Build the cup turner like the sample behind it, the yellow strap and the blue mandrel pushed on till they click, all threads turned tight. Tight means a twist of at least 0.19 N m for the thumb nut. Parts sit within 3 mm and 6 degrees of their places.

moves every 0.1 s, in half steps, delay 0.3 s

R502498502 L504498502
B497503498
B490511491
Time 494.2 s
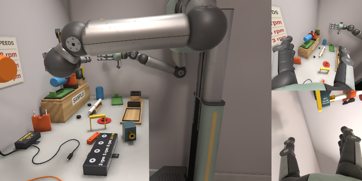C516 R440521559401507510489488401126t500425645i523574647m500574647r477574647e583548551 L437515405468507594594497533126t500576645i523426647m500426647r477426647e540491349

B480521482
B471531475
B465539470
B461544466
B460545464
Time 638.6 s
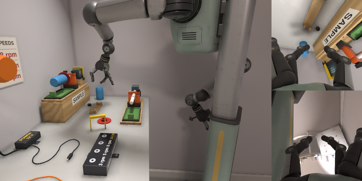C516 R624631487560577480546487588025t500478645i523602629m500521646r477601631e657530492 L433558522459589517420473446040t500530645i523398629m500472647r477397629e457468441

L473498497527454498500
L474502499525454499500
L475518501524456497500
L479538500521462497500
L487568498513476499500
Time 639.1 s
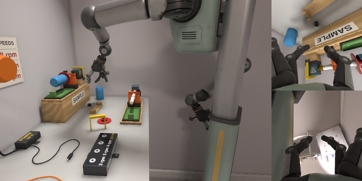C516 R624631487560578480546487588025t500478645i523602629m500521646r477601631e657530492 L426558522454586519448491415040t500530645i523398629m500472647r477397629e456474438

L496590498507490500500e515548510
L501598497e518546515
L502590499501500502500e520542518
L504570500e518536515
L503546498
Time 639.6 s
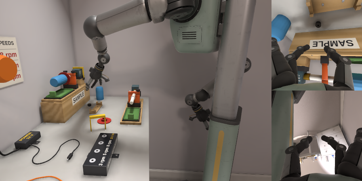C516 R624631487560578480546487588025t500478645i523602629m500521646r477601631e657530492 L422577522450585519470503405040t500530645i523398629m500472647r477397629e459485439

L502518499
hold
hold
hold
L497508499
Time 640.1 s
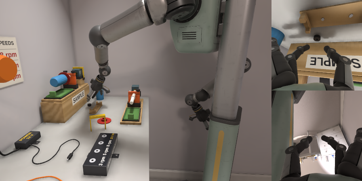C516 R624631487560578480546487588025t500478645i523602629m500521646r477601631e657530492 L422589522450584519469503405040t500530645i523398629m500472647r477397629e462491442

L494518501
L494524501
L494526501498498501500
L494528501
L492526502
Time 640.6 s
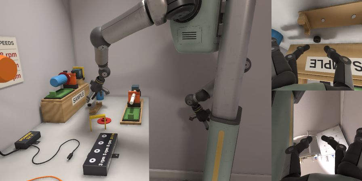C516 R624631487560578480546487588025t500478645i523602629m500521646r477601631e657530492 L421592523450584519469503405040t500530645i523398629m500472647r477397629e464493443

L494524501
L496522500
L496510500
hold
hold
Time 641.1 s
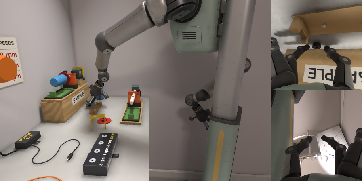C516 R624631487560578480546487588025t500478645i523602629m500521646r477601631e657530492 L419599524449584518470502405040t500530645i523398629m500472647r477397629e468498447

hold
Lt500496500m500504500
Lt500495500m500506500
Lt500495500
Lt500495500m500506500
Lt500495500m500506500
Lt500495500m500506500
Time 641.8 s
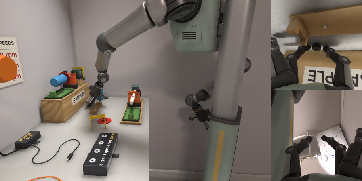C516 R624631487560578480546487588025t500478645i523602629m500521646r477601631e657530492 L418600524449584518470502405032t500526645i523398629m500477647r477397629e468498448

Lt500495500m500506500
Lt500499500m500502499
Lt500495498i500502502m500509496r500502502
L502496499t500490496i500506505m500516493r500505504
L502482499t500487495m500520492r500506505
L502462499i500506505m500518493r500506505
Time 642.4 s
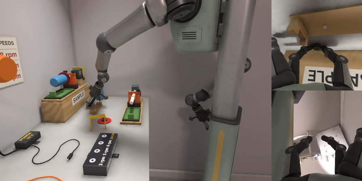C516 R624631487560578480546487588025t500478645i523602629m500521646r477601631e657530492 L418600524449584518470502405023t500522645i523398629m500482647r477397629e468498447

L501434497i500506505m500519493r500506505
L501414497i500507505r500507505e470450481
L499400498i500507505r500507504
L503396498500502500500r500507504
L516398495500504500500i500505503r500507504
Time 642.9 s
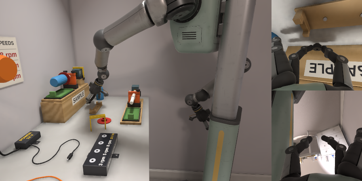C516 R624631487560578480546487588025t500478645i523602629m500521646r477601631e657530492 L418590524449584518470502405020t500521644i523406636m500484646r477405635e463491444

L533406492500508500500r500506504
L562436487500516500500r500506503e482468469
L589472482498524501500i500503502r500506503e483478468
L602490480498528501500i500503502r500506503e489494469
L604498480499530498500e493502472
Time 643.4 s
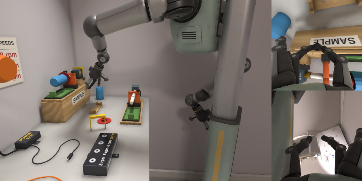C516 R624631487560577480546487588025t500478645i523602629m500521646r477601631e657530492 L426563523451584522463503407020t500521644i523414642m500484646r477416642e456479435

L604498480499530498500i500501500
L606500479500528500500
L604500480500528500500
L605500482497530499500i500502501
L604498483497530499500e501504506
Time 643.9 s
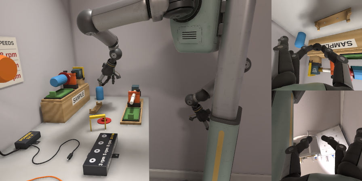C516 R624631487560578480546487588025t500478645i523602629m500521646r477601631e657530492 L451562518457584533442502419020t500521644i523417643m500484646r477422645e454478428

L605498482500528500500e503502512
L600498481500528500500e506504515
L588500483500526500500e509508516
L566506489500518500500
L535512493500510500500
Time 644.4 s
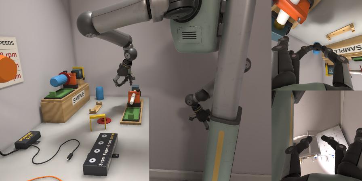C516 R624631487560578480546487588025t500478645i523602629m500521646r477601631e657530492 L479562514467584543422502437020t500521644i523419644m500484646r477422645e455480430

L516510495499504498500
hold
hold
hold
hold
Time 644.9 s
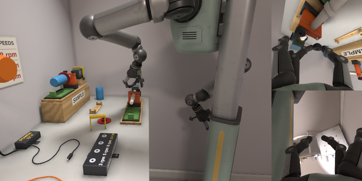C516 R624631487560578480546487588025t500478645i523602629m500521646r477601631e657530492 L491564512473585546415501447020t500521644i523419644m500484646r477422645e456482432

hold
L501498502
hold
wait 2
L502512499502500499500
L503524501
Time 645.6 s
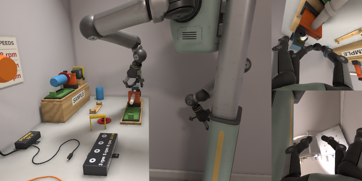C516 R624631487560578480546487588025t500478645i523602629m500521646r477601631e657530492 L491564512473585546415502447020t500521644i523419644m500484646r477422645e456482432

L502526499
L502520499
L501512497
hold
hold
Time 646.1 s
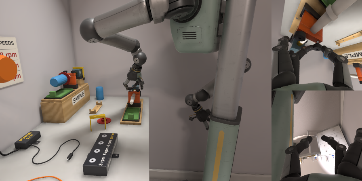C516 R624631487560578480546487588025t500478645i523602629m500521646r477601631e657530492 L491569513473585546415502447020t500521644i523419644m500484646r477422645e456486430

hold
Lt500491497i500501500m500514495
L502500499499500498500t500497499m500505498
Lt500501500i500499500m500499500
L502500499496500498500i500499500
L501498502487500494500t500501500
L499496503476500486500t500501500m500499500
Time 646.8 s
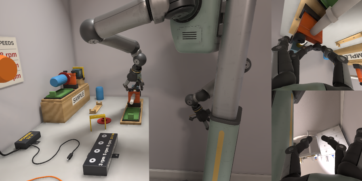C516 R624631487560578480546487588025t500478645i523602629m500521646r477601631e657530492 L491570512474585546415503447021t500521644i523420644m500483647r477422645e456486430

L499496503469500483500t500503500m500497500
L499496503467500483500t500508500i500493496m500491500r500492496e509462551
L499496503467500483500t500506500i500488493r500486492e513452557
L498496501468498482500t500504500i500488492m500495500r500486492e513448553
L498496501468498482500t500501500i500490493r500487491e519452556
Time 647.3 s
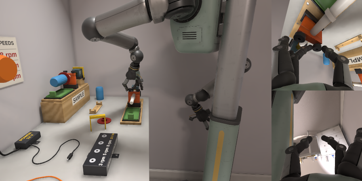C516 R624631487560578480546487588025t500478645i523602629m500521646r477601631e657530492 L491570513483594529415502447027t500524645i523419644m500480647r477422645e458481439

L499496503469492483500r500489493e523456556
L501496502483456487500i500494495r500491494e518460538
L502498499494418494500r500494495e507484517
L500498496500398500500r500497497e501496502
L501500495500392500500i500496496r500498498e500504500
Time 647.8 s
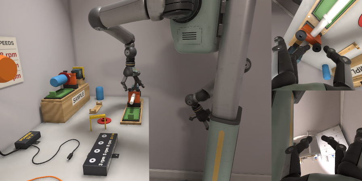C516 R624631487560578480546487588025t500478645i523602629m500521646r477601631e657530492 L491569513498600502419500441038t500529645i523406636m500473647r477402633e462469452

L499496498502392499500e498500497
L501502497500396500500e501502502
L499498498500394500500r500496496
L499498498500394500500i500495496e498522492
L501500497500404500500
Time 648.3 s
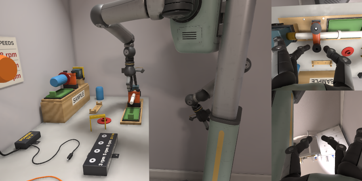C516 R624631487560578480546487588025t500478645i523602629m500521646r477601631e657530492 L491569513499600501501501400038t500529645i523406636m500473647r477400632e463468452

L501498497500416500500
L501498497501434502500i500496497e501550486
L500498500501464502500i500496497
L501500497i500496496
Li500496497
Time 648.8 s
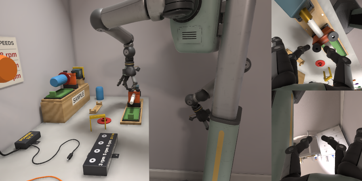C516 R624631487560578480546487588025t500478645i523602629m500521646r477601631e657530492 L490569513499600500578501437038t500529645i523403634m500473647r477400632e462477450

Li500496496
hold
Li500498498m500501500r500497497
Lt500496500m500505500
hold
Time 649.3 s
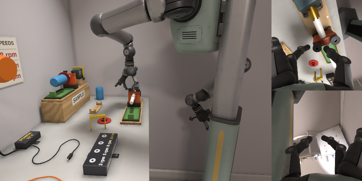C516 R624631487560578480546487588025t500478645i523602629m500521646r477601631e657530492 L490569513499600500583501445038t500529645i523398630m500473647r477400632e463478450

Lt500496500m500505500r500497497
Lt500496500m500505500
L502498499499502498500t500496500m500505500
Lt500496500m500505500
L501498497500512500500t500496500m500502500
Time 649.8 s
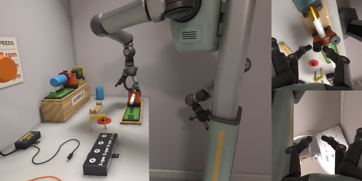C516 R624631487560578480546487588025t500478645i523602629m500521646r477601631e657530492 L490569513499600500583501445028t500525645i523397629m500479647r477401632e463478450

L501498497502528499500t500497499m500507497
L501500497502560499500t500481493i500504504m500530485r500498499e498482504
L501500497500594500500t500468483i500506505m500547467r500501501
L503498498500614500500t500462477i500506505m500552458r500505504
L503498498500618500500i500506505m500550459r500507505
